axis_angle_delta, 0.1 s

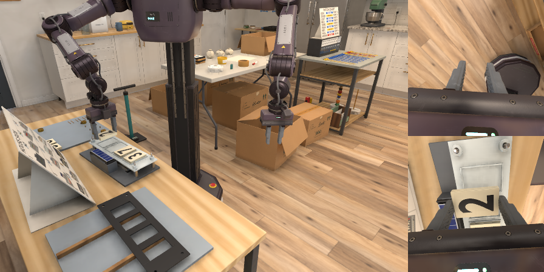R 427 -166 108, 0 0 -100, -88 48 0, 74. L 360 517 116, 0 0 -100, 26 -97 0, 34. Base. Camera 1335 485 618, -86 -22 -46, -24 97 -1

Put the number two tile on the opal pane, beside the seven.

right position: 0.5 3.6 -1.2; rotation: 0.47 -0.87 -0.12 0.1; gripper: 6.4
left position: 0.0 0.0 0.0; rotation: 0.97 -0.22 -0.04 0.1
base: 0.0 0.0 0.0
